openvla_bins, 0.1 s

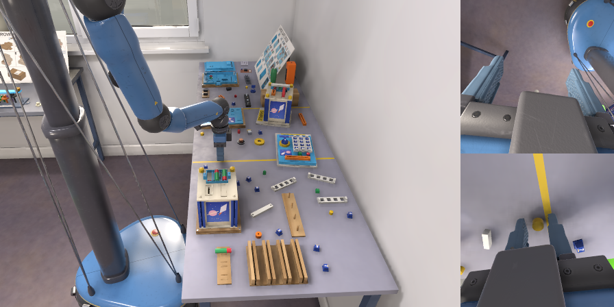R -41 6 1374, 0 80 60, 2 60 -80, 32. L -500 -364 1570, 0 80 60, 30 58 -76, 94. Base. Camera 846, 0 -80 -60

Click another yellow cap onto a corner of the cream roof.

128 129 129 128 128 128 0 128 128 128 128 128 128 255 128 128 128
